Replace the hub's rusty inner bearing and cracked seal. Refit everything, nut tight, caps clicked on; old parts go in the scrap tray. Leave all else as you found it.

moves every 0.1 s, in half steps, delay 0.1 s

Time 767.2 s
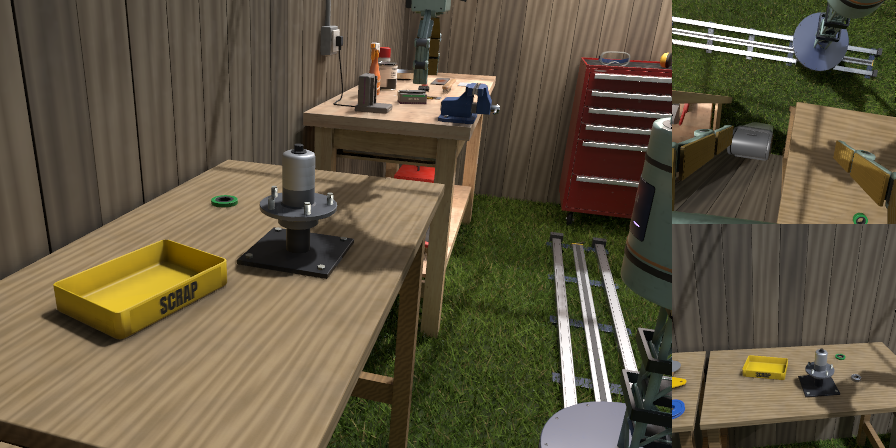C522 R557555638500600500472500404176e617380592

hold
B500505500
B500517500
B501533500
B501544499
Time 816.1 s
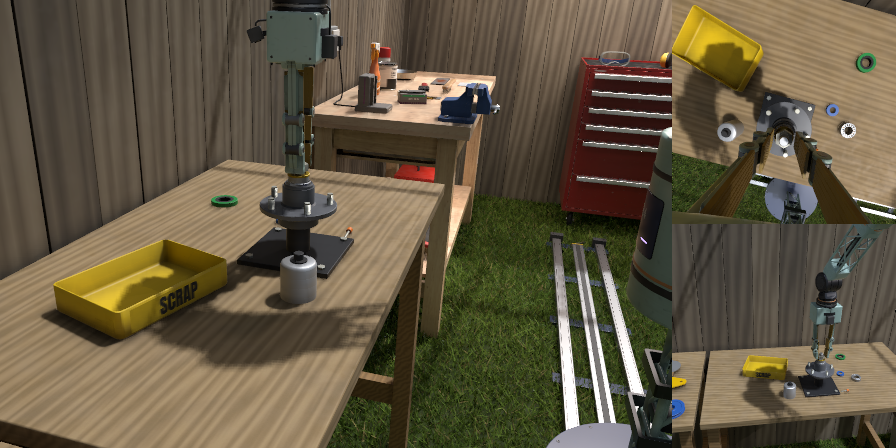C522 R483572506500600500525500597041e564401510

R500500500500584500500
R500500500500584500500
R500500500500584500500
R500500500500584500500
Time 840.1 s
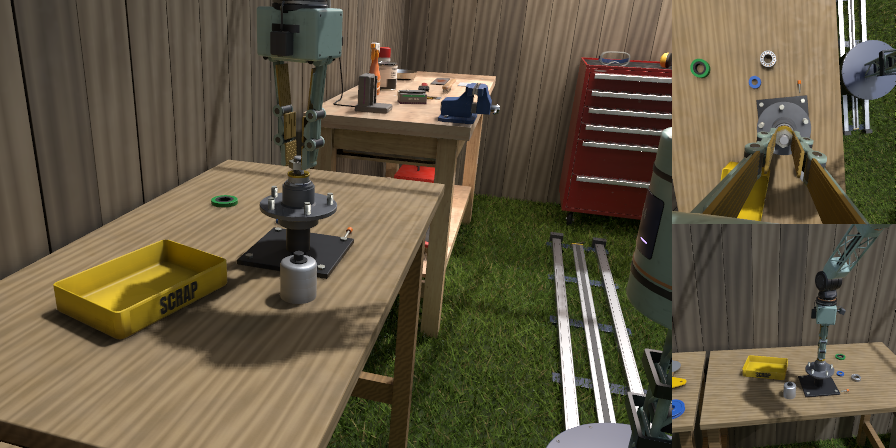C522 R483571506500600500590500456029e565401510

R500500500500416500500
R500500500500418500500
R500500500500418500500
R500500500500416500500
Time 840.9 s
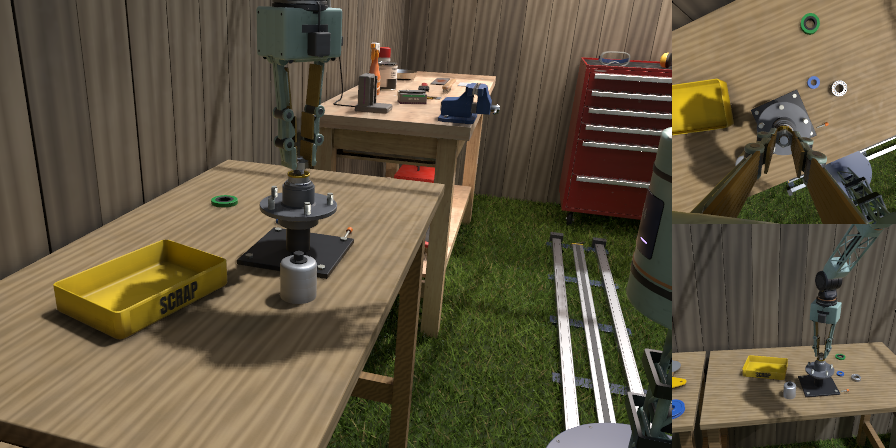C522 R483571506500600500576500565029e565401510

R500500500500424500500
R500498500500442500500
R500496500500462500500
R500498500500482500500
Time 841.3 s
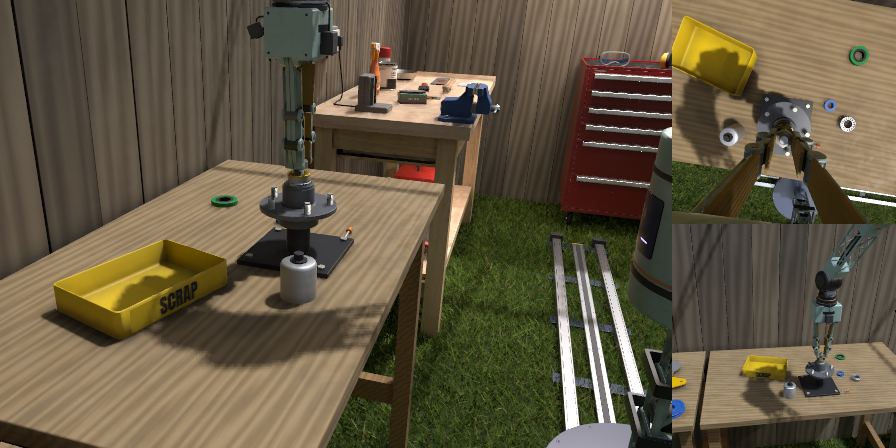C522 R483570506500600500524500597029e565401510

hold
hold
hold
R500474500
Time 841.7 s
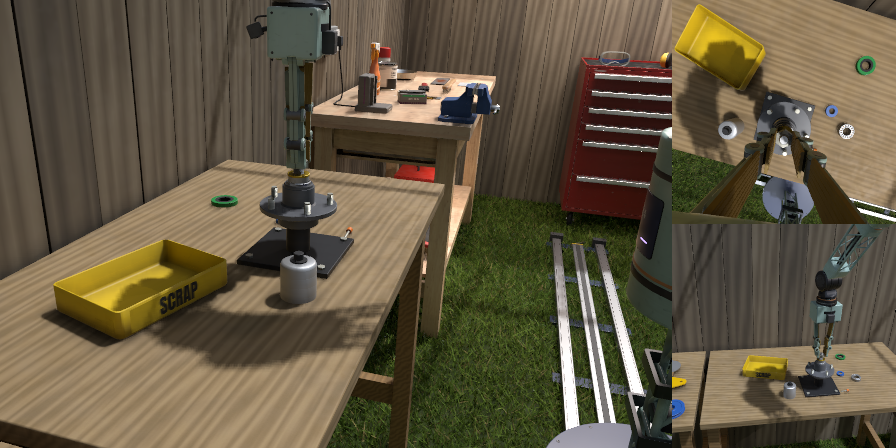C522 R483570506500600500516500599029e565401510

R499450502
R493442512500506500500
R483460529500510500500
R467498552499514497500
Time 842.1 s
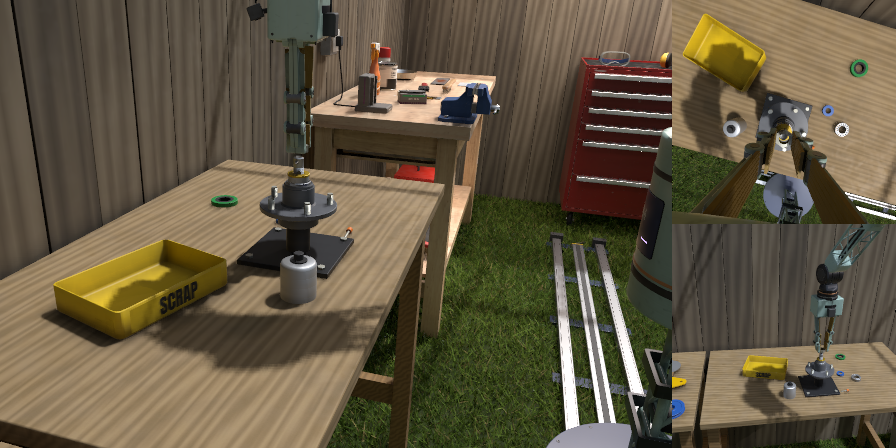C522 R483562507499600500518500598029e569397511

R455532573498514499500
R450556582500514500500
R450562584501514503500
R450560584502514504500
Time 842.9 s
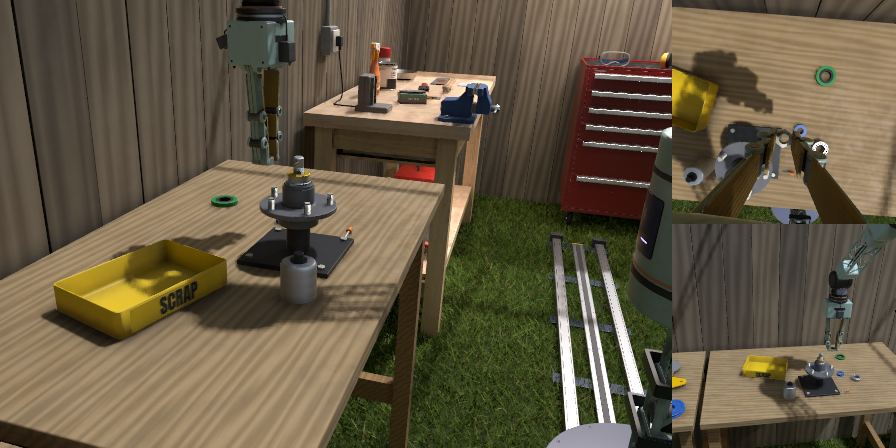C522 R464579538502600498537501593029e551417529

R465588560504514505500
R475596543502514504500
R485600526502512504500
R493586512501508505500
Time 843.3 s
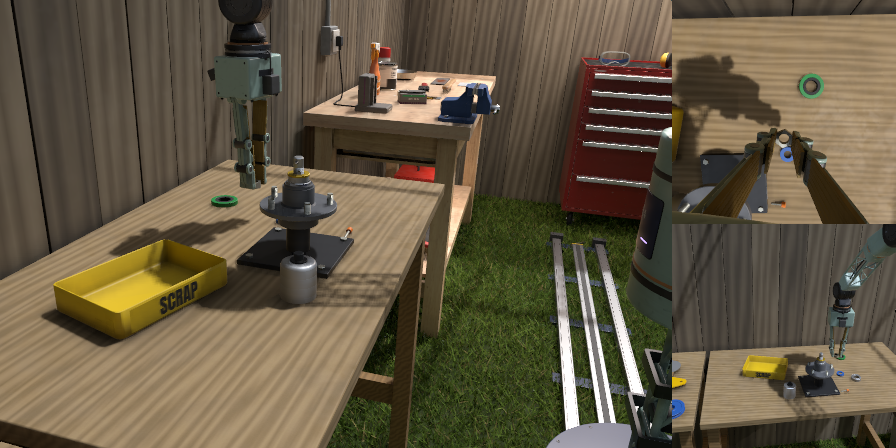C522 R458594550502600499544500590029e541433537

R499564502
R501538498502500504500
R499522497
hold
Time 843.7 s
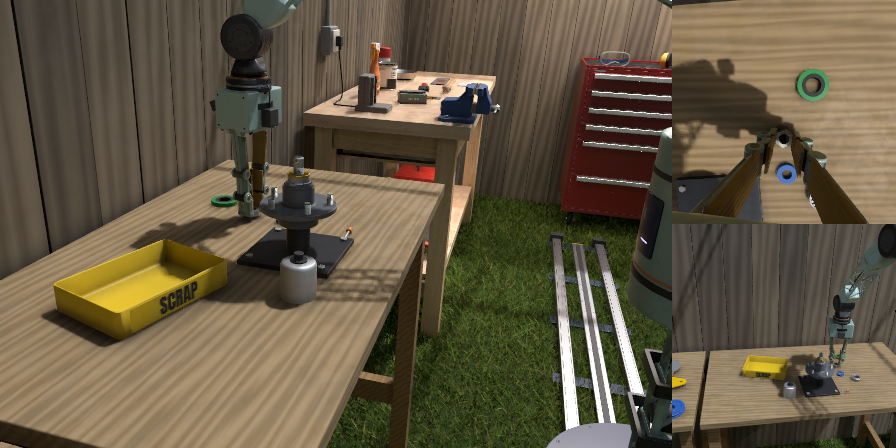C522 R456611552500600499549500587029e537441539

R500504500
hold
hold
R500502500500500500513
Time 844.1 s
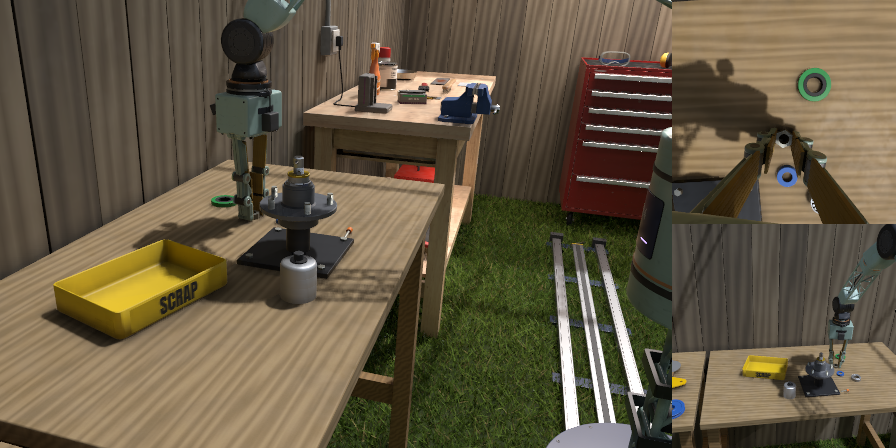C522 R456612552500600500549500587029e536442539

hold
hold
hold
hold
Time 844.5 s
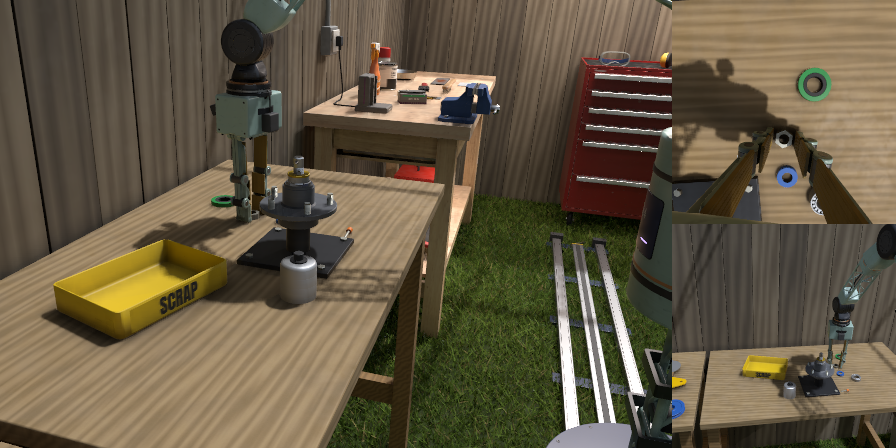C522 R456612552500600500549500587042e536442539

hold
R500482500
R502462497500502500500
R510434483500510500500
R520420466500518500500
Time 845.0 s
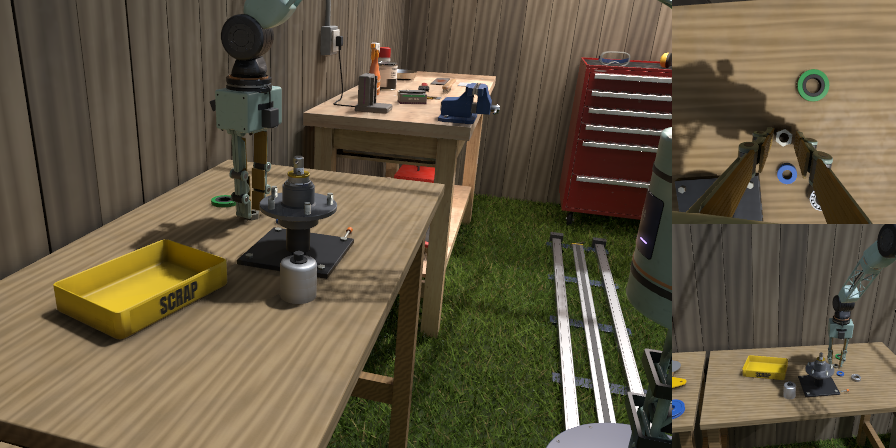C522 R456609552500600500549500587042e538439538

R533416448500522500500
R541424434501522498527
R543430428499522497500
R544430426498522496500
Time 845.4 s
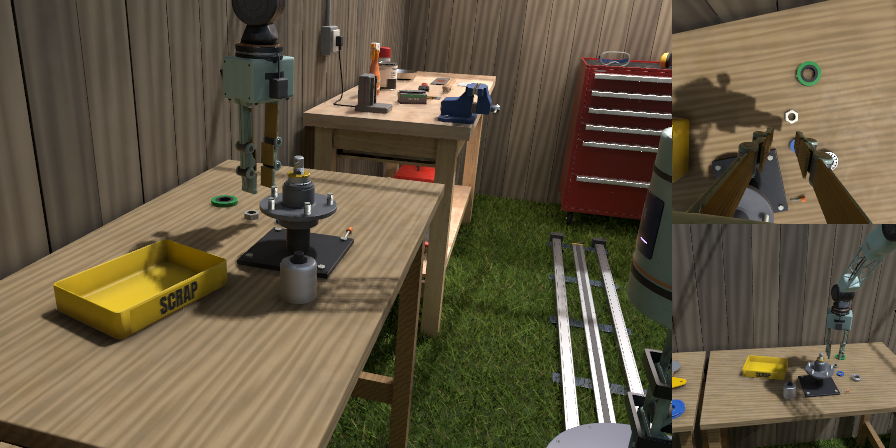C522 R463592542498600500561501579042e546424531

R545430427498522496500
R544430426499522495500
R545430424499522495500
R544430426498522496500
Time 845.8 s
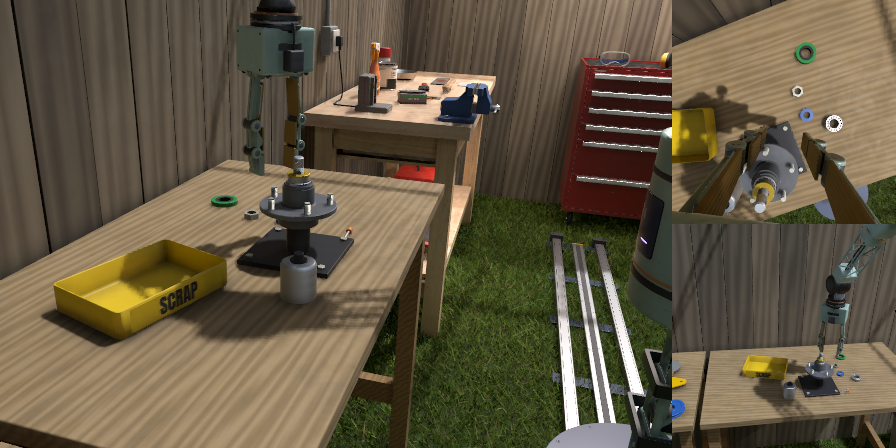C522 R472578526498600501573501568069e557410521

R544434429498522496500
R541444434498522496500
R531474447499524495500
R521510464498522496500
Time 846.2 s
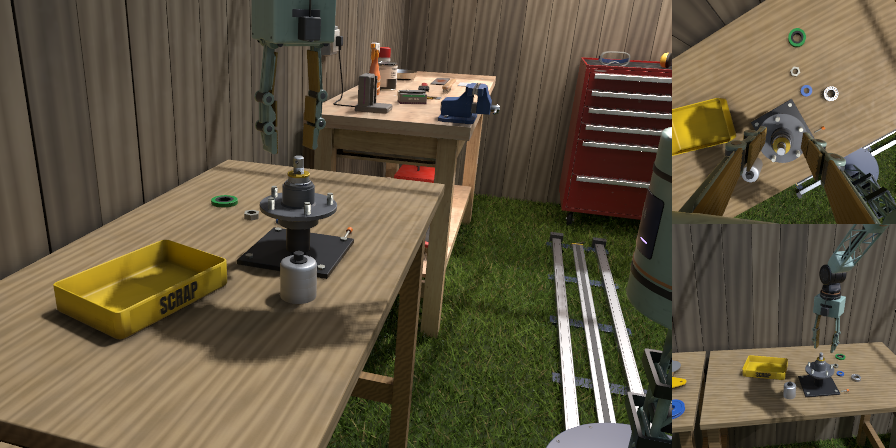C522 R481564511498600501584501555069e568398513

R507556483498512496500
R505584496
R500588500
R500574500
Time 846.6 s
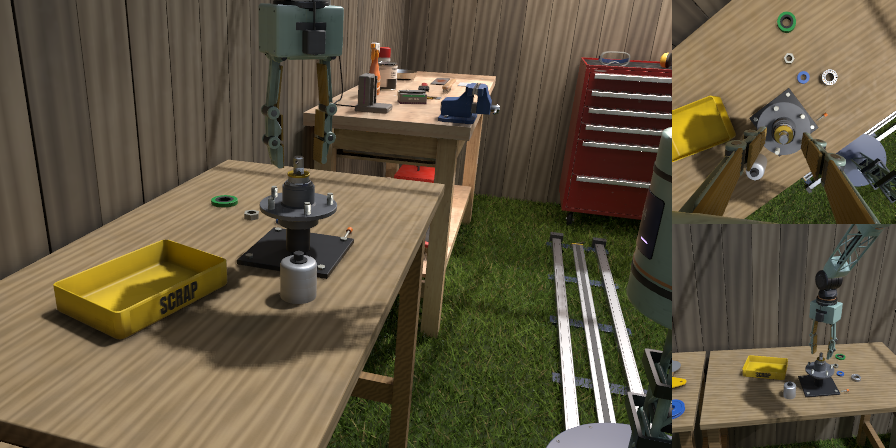C522 R483572506500600500589500546069e564402510

R500552500
R500542500
R500522500
hold
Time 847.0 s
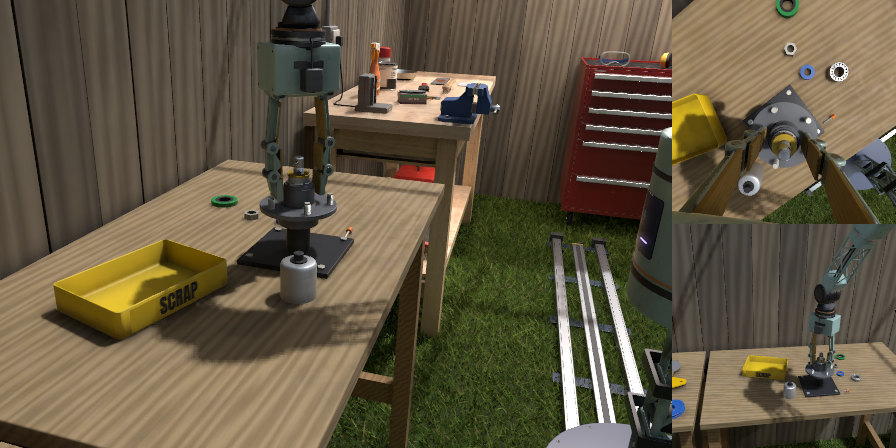C522 R483585506500600500589500546069e557409510

hold
R500500500500500500460
R500502500500502500460
R500500500500500500460
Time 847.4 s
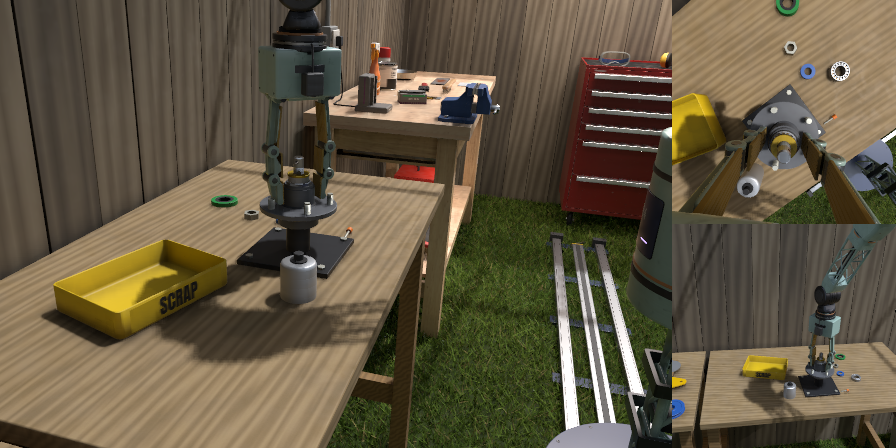C522 R483586506500600500589500546069e557409510

R500498500500500500460
R500498500500500500490
R500498500500500500490
R500498500500500500490
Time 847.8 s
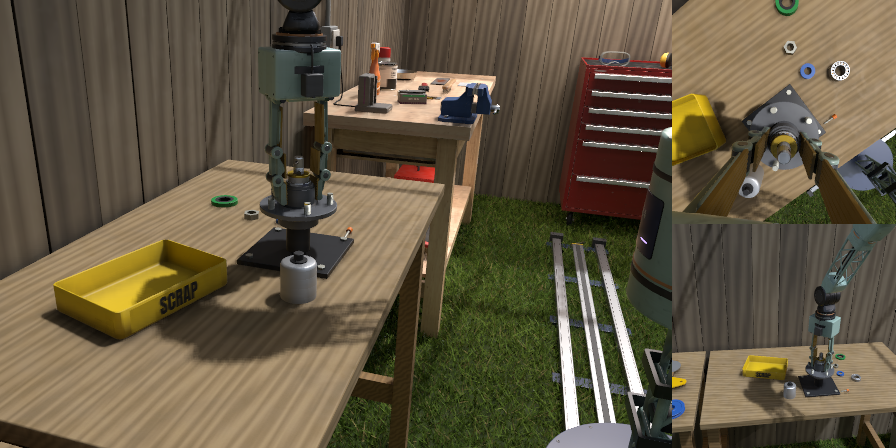C522 R483586506500600500589500546055e557409510

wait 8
R500490500
R500482500
R500462500
R499442502
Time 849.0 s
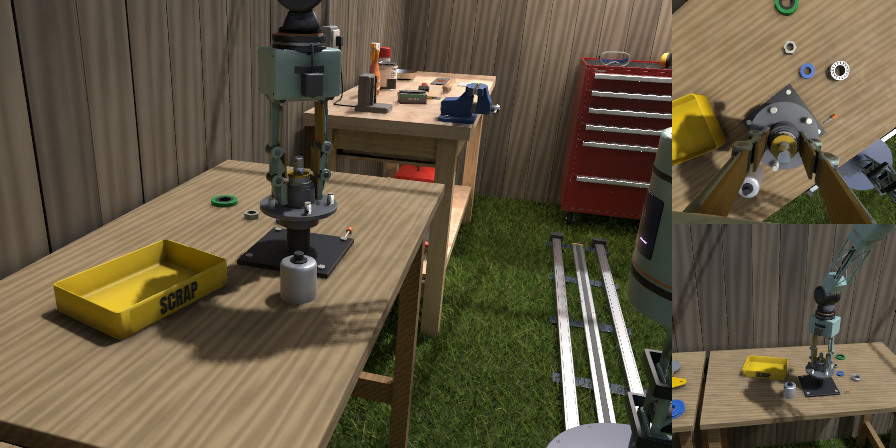C522 R484586506500600500589500546055e557409510

R500430500
R500416500
R500400500
R500388500
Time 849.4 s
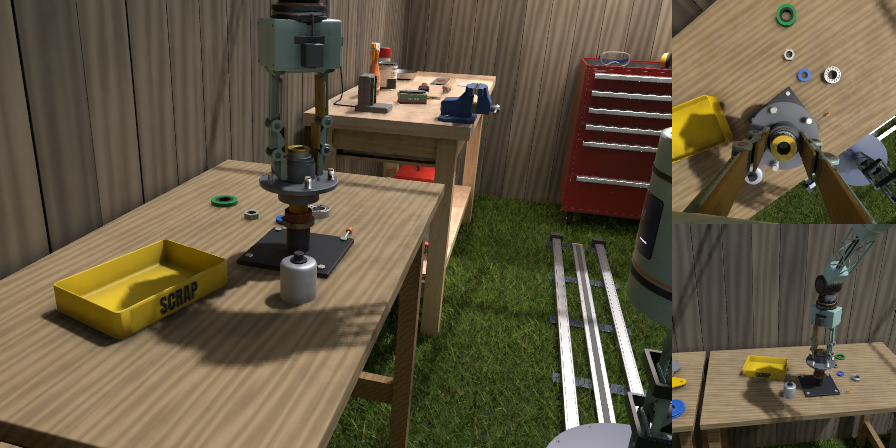C522 R484572506500600500589500546055e563403510

R500390500
R497396501
R484418504
R465450508
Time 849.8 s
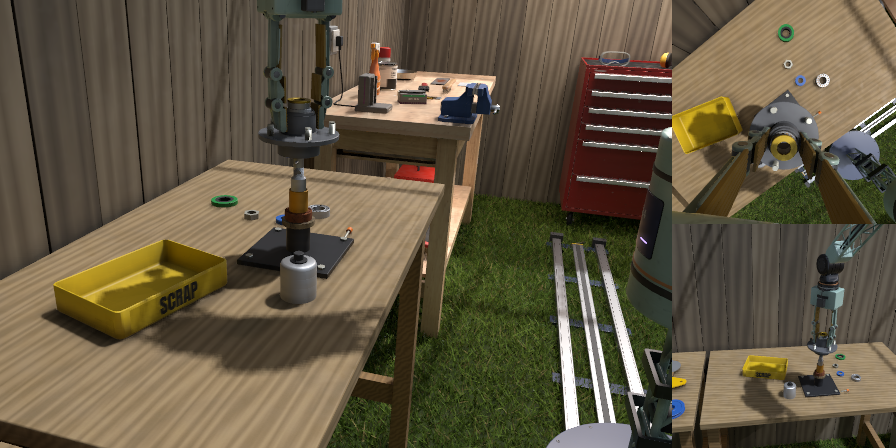C522 R483552506500600500589500546055e573393511

R438490515
R416516520
R404534525
R402536524
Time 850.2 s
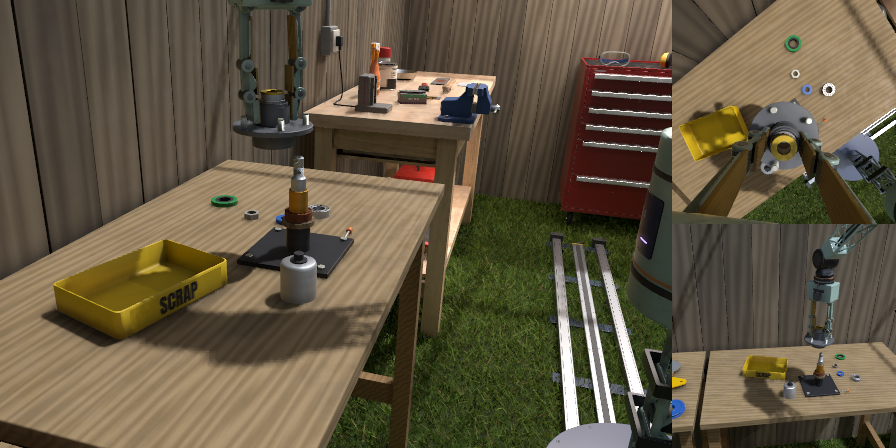C522 R469552510502600500589498546055e567399512

R406538521
R409544521
R423558520
R436570518
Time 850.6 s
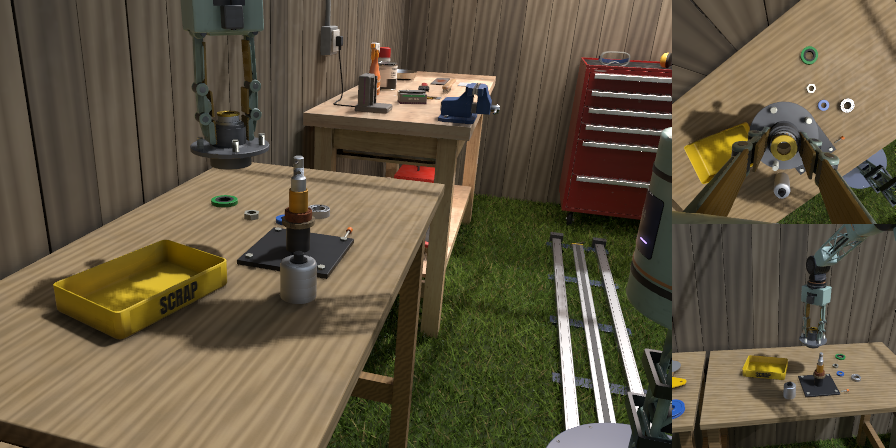C522 R452562514503600500589498546055e551416515

R459582511
R475590506
R492592502
R498586499
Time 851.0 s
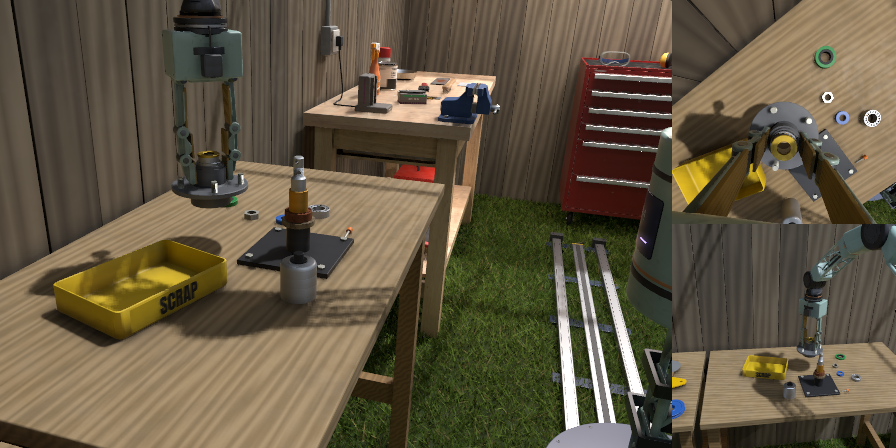C522 R441584517501600500589499546055e540432516

R504568498
R503548499
R501524498
R501506498
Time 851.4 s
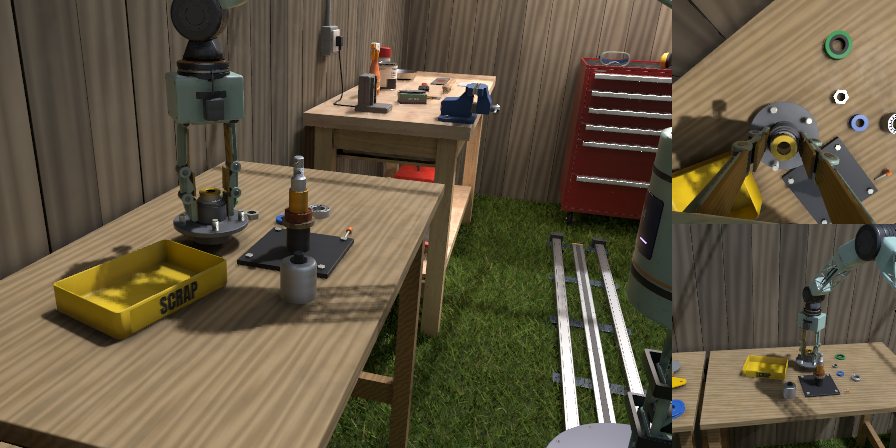C522 R442600517500600500589500546055e535442516

R501496498
hold
R502488501
hold
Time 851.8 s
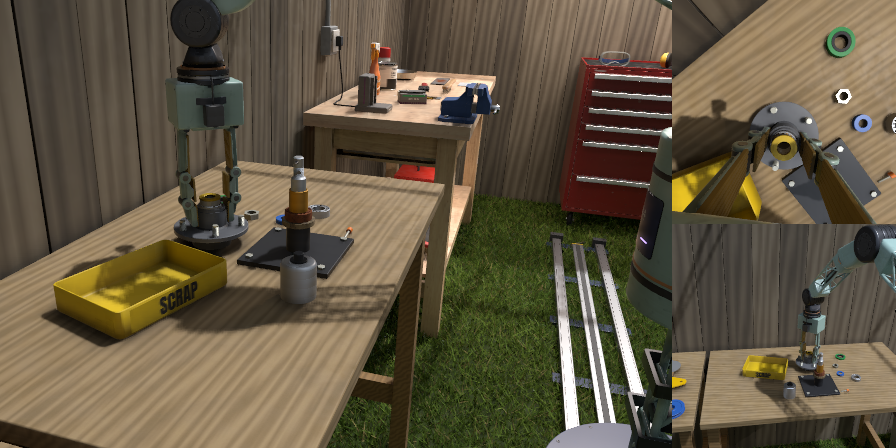C522 R442602517500600500589500546055e534443516

R502500501500500500513
hold
hold
hold
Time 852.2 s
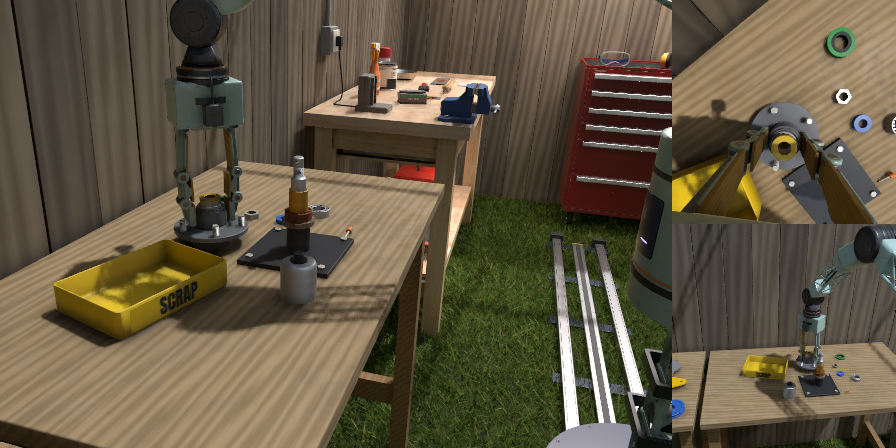C522 R441601517501600500589500546068e534444516

hold
hold
hold
hold
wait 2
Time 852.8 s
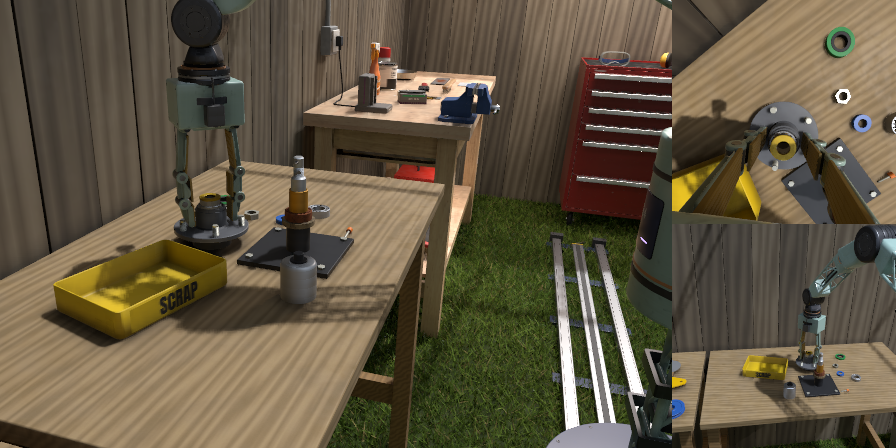C522 R442602517500600500589500546069e534443516

R500502500
hold
hold
hold
R500484500
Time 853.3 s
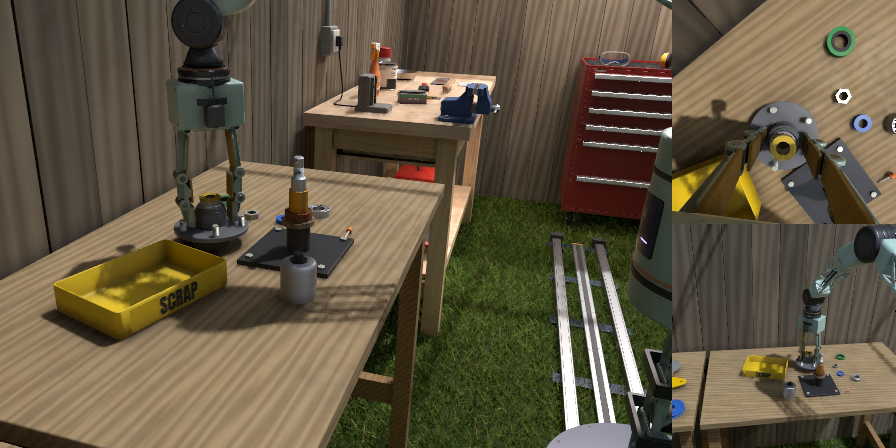C522 R442602517500600500589500546069e534444516

R500464500
R500432500
R504414498500498500479
R522408494500488500500
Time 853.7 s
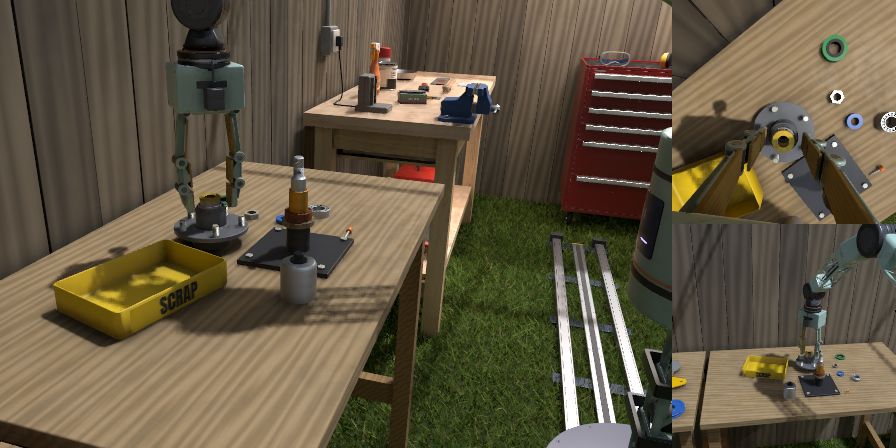C522 R442592517500600500589500546069e536439516

R548416489500476500500
R575428484501468498500
R592438478501468498500
R600444475500468496500
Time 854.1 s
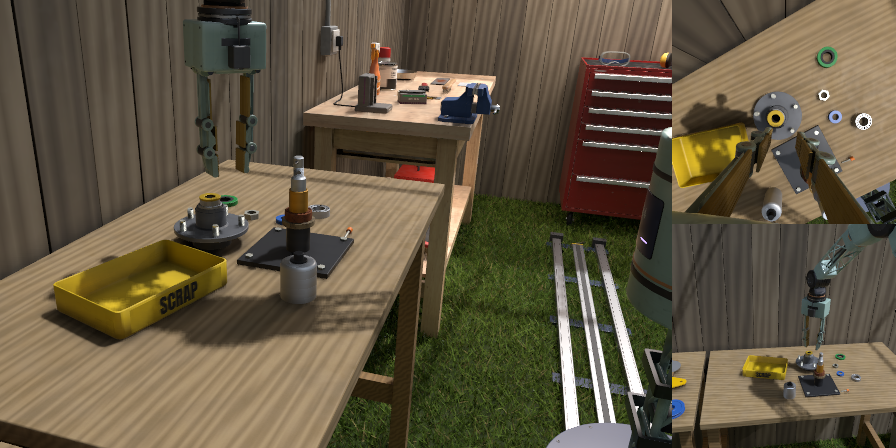C522 R453575514498600500579501561048e547422515

R602444476500468496500
R599446477500468496500
R596452475500468493500
R576482482500468493500
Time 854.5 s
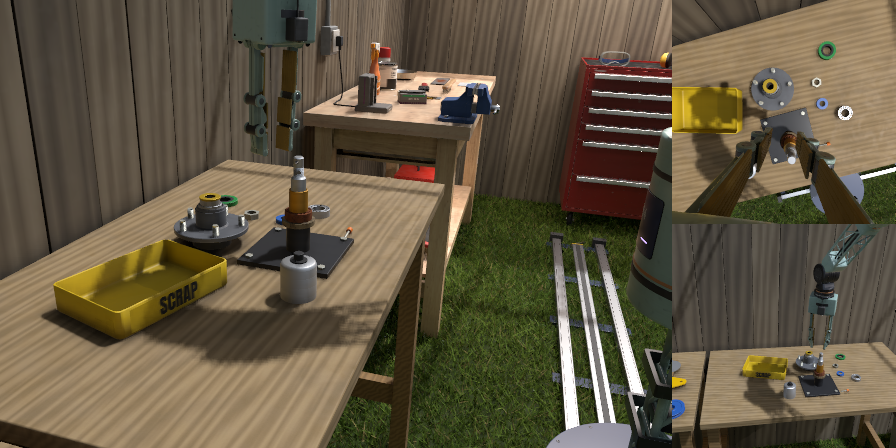C522 R474564509497600500563502578048e563403512

R551516488500472493500
R526558495500482493500
R508586498
R500600500
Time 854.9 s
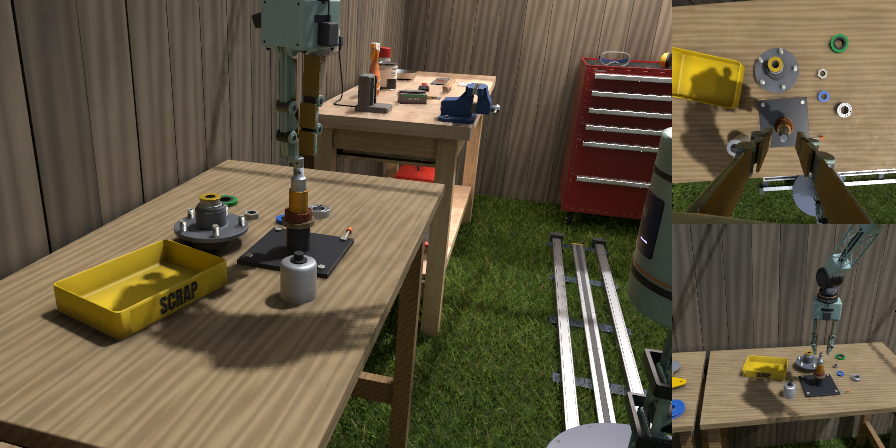C522 R483567506498600500549501587048e567398510

R500592500
R500566500
R500542500
R502518501
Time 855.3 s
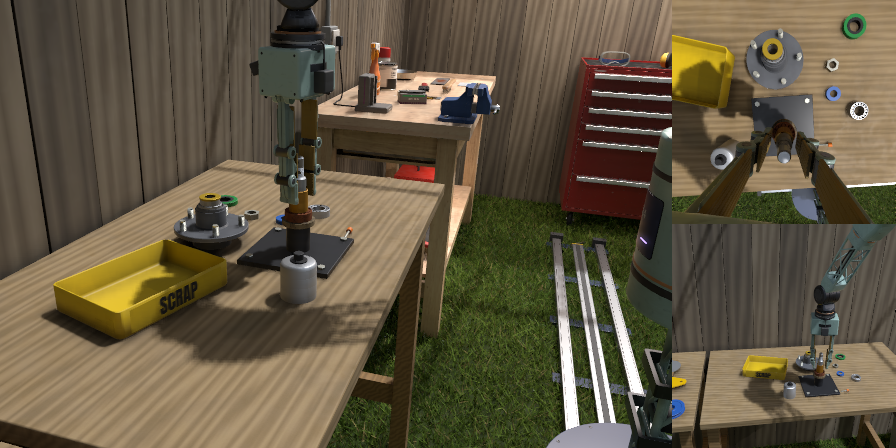C522 R483587506501600500549500587048e557409510

hold
hold
R500498500499500502460
R500500500500500500460
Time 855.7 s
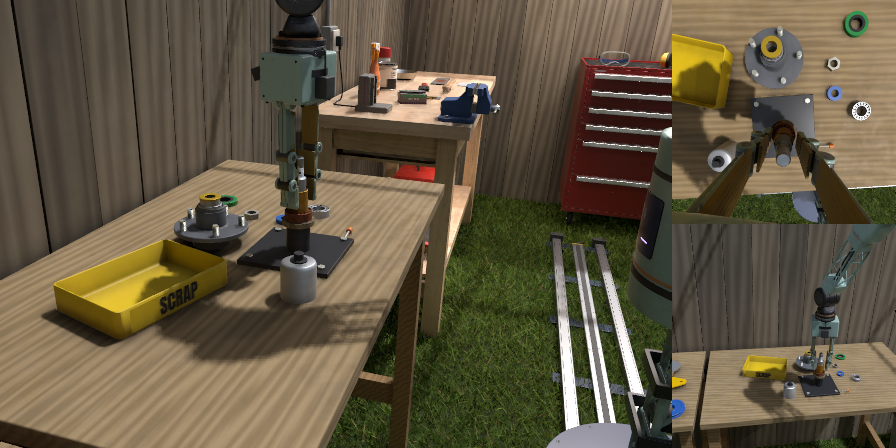C522 R484588506500600500549500587048e556410510

R500500500500500500460
R498500499500500500460
R500500500500500500490
R500500500500500500490
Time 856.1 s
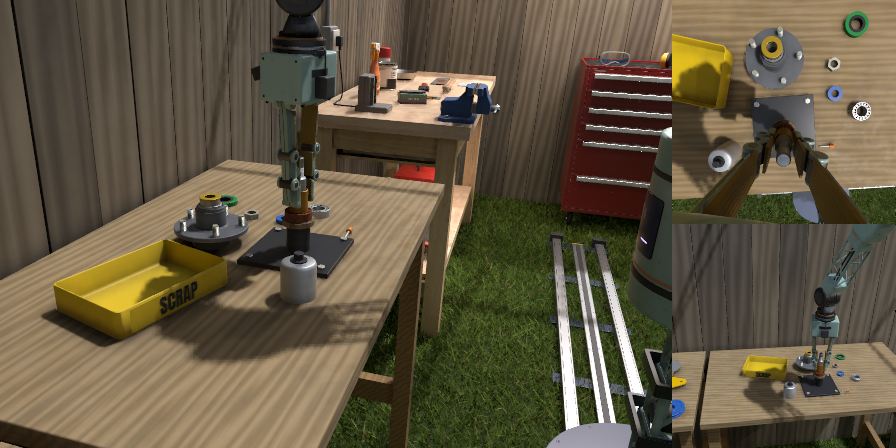C522 R483588506500600500549500587033e556410510

R500500500500500500490
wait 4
R500482500
R500460500
R500428500
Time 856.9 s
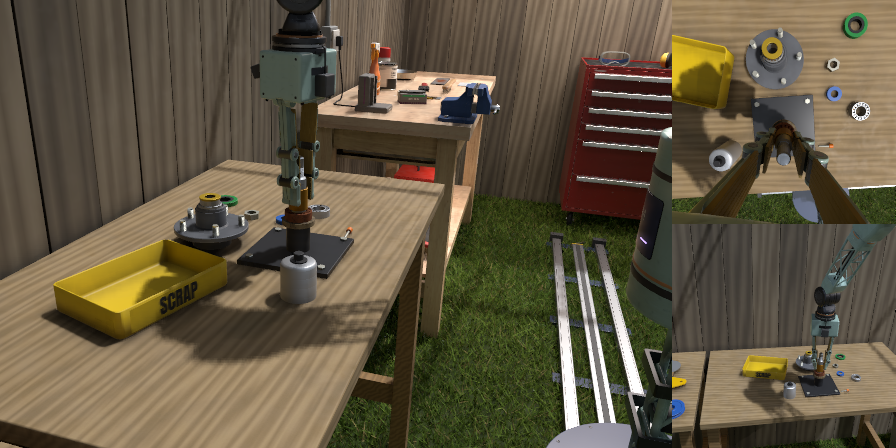C522 R483586506500600500549500587033e557410510

R500408500
R500394500
R503396499
R506418494
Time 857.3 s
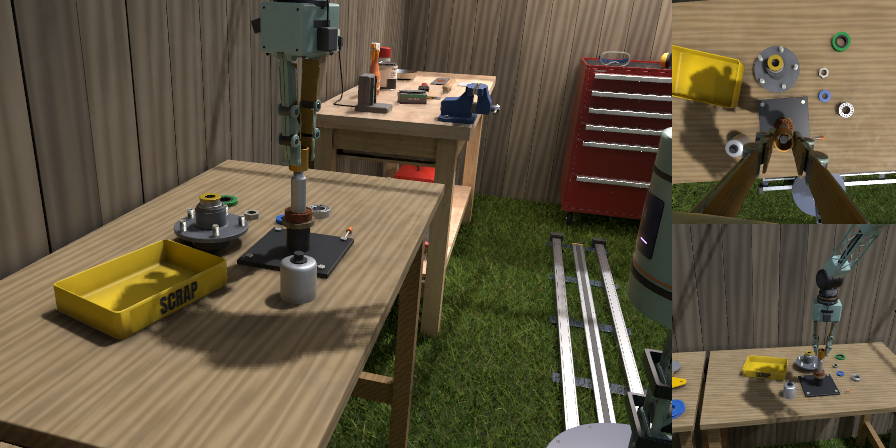C522 R483569506499600500549501587033e566399510

R513446487
R525488473
R537526461
R542556455
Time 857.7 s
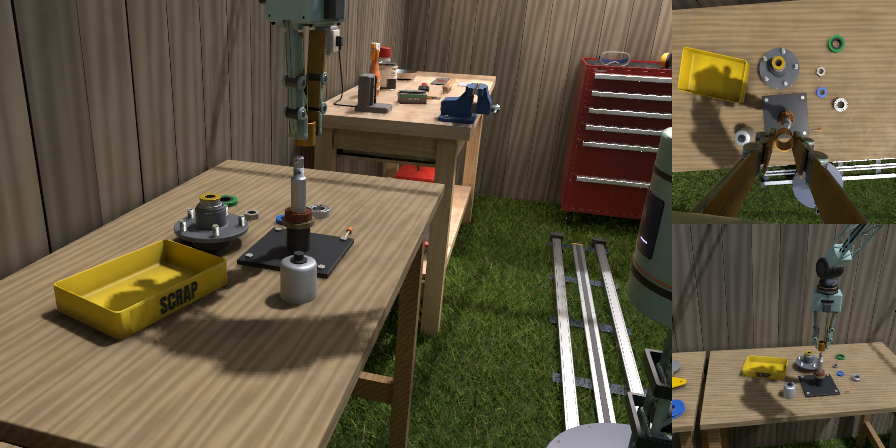C522 R487558502500600500549500587033e574393509

R545568455
R547574456
R545576455
R545576455
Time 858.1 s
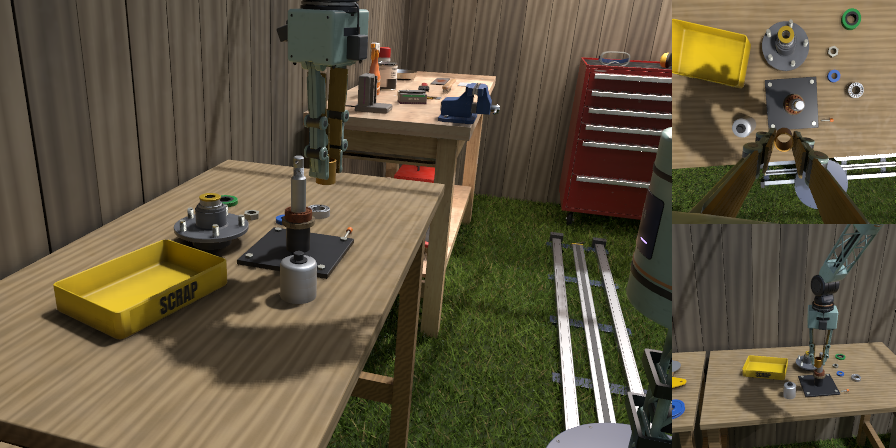C522 R497573493500600501549500587033e571396502

R545576455
R545576455
R543574458
R536580466
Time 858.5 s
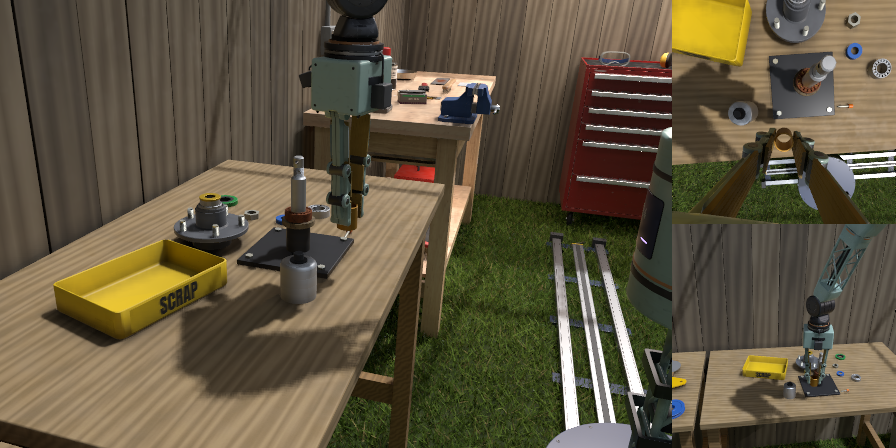C522 R506589483500600501549499587033e566402495

R526582476
R513572487
R505556496
R503536499
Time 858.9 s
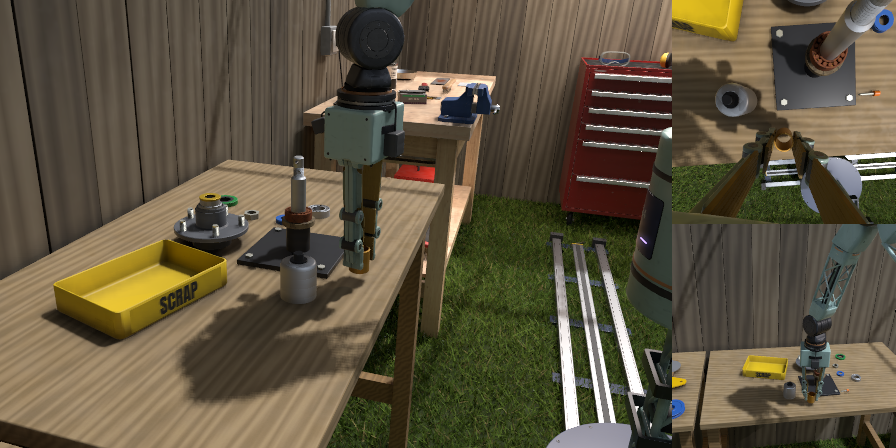C522 R510604479500600501549499587033e558412489

R500522500
hold
R500502500
hold
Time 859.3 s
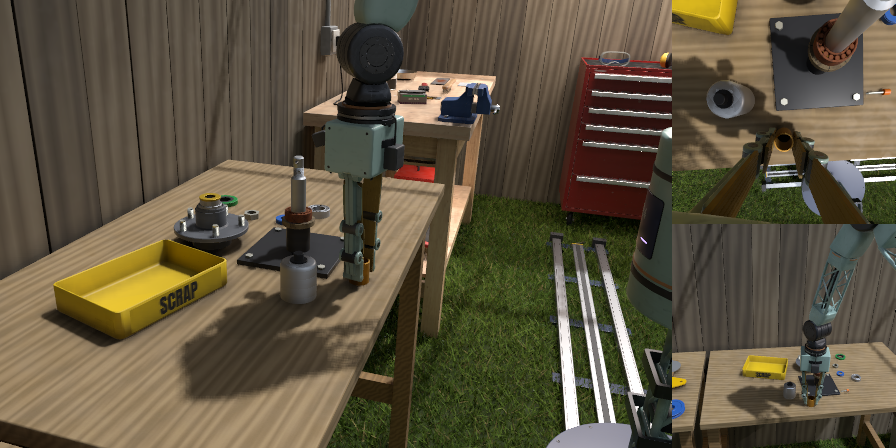C522 R511609479500600500549500587033e555415488

R500500500
R500500500500500500513
hold
hold
hold
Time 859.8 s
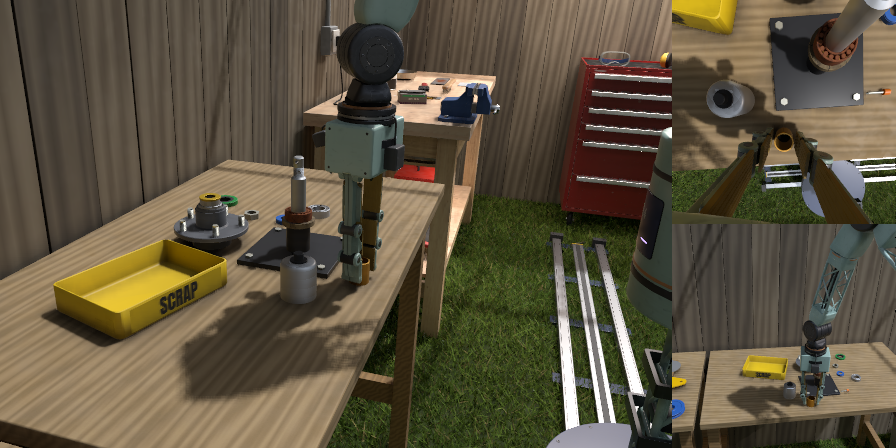C522 R511609478500600500549500587046e554416488

hold
hold
R500468500
R499434502
R488410512
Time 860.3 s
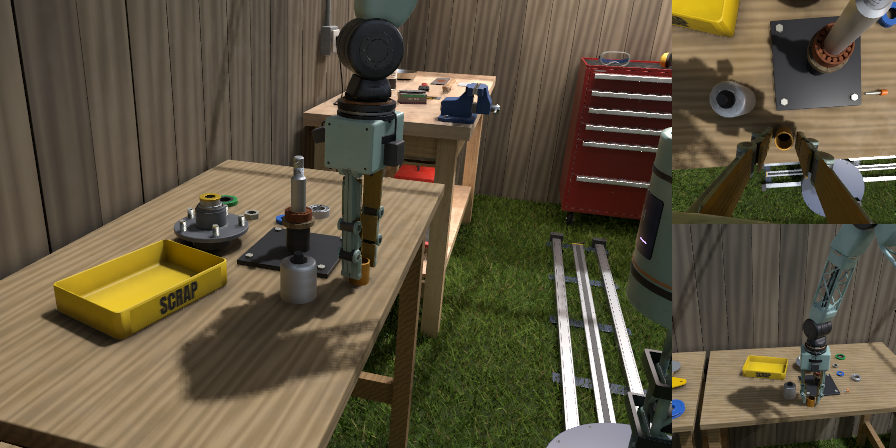C522 R511608478500600500549500587046e556414488

R473414526500500500518
R460420541
R453422549
R445428554
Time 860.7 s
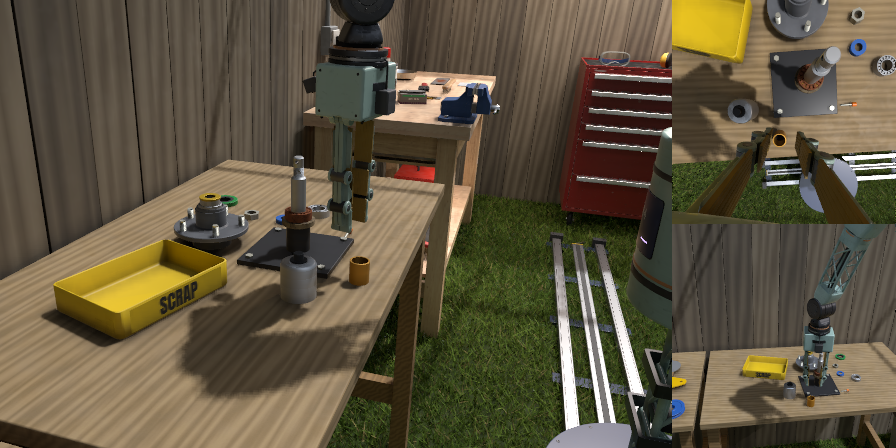C522 R505587485499600500549501587050e565402494

R444430555
R444430555
R444430555
R447434555
